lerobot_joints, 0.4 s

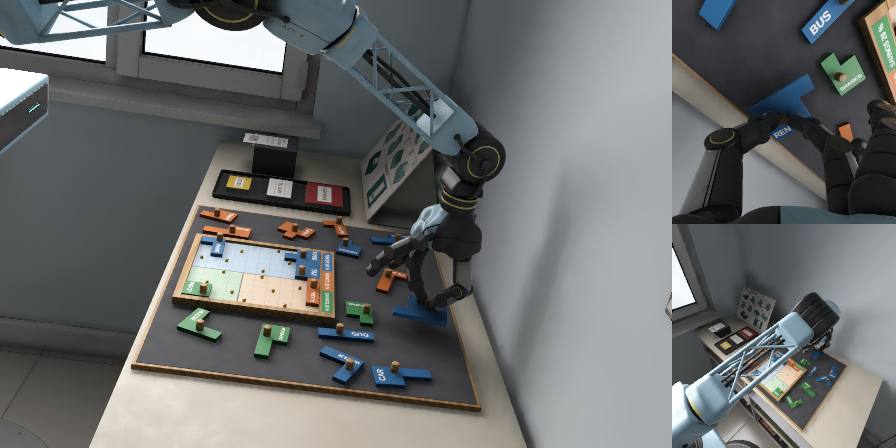R joints 15 67 29 64 -28 58 -123, 906 4 79, -4 5 -100, -72 69 7, 9, tips 0 -18 175, 30 111 167, 0 14 178, -30 111 168. Torso joints 579. Base. Camera 622 -1199 706, 8 92 -39, 99 -2 15
{"j1.pos": 15.0, "j2.pos": 67.0, "j3.pos": 28.8, "j4.pos": 63.9, "j5.pos": -27.9, "j6.pos": 58.2, "j7.pos": -122.5, "grip.pos": 6, "thumb_x.pos": 0.0, "thumb_y.pos": -17.9, "thumb_z.pos": 175.5, "index_x.pos": 30.3, "index_y.pos": 111.3, "index_z.pos": 166.7, "middle_x.pos": 0.0, "middle_y.pos": 14.2, "middle_z.pos": 178.0, "ring_x.pos": -30.3, "ring_y.pos": 111.2, "ring_z.pos": 168.0, "t1.pos": 578.8, "forward.pos": 0.0, "left.pos": 0.0, "turn_left.pos": 0.0}

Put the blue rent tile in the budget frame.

{"j1.pos": 13.2, "j2.pos": 60.1, "j3.pos": 23.5, "j4.pos": 75.0, "j5.pos": -20.7, "j6.pos": 50.5, "j7.pos": -94.1, "grip.pos": 0, "thumb_x.pos": 0.0, "thumb_y.pos": -14.2, "thumb_z.pos": 173.9, "index_x.pos": 30.3, "index_y.pos": 105.7, "index_z.pos": 170.9, "middle_x.pos": 0.0, "middle_y.pos": 7.8, "middle_z.pos": 175.8, "ring_x.pos": -30.3, "ring_y.pos": 114.7, "ring_z.pos": 165.1, "t1.pos": 578.8, "forward.pos": 0.1, "left.pos": 0.0, "turn_left.pos": 0.0}
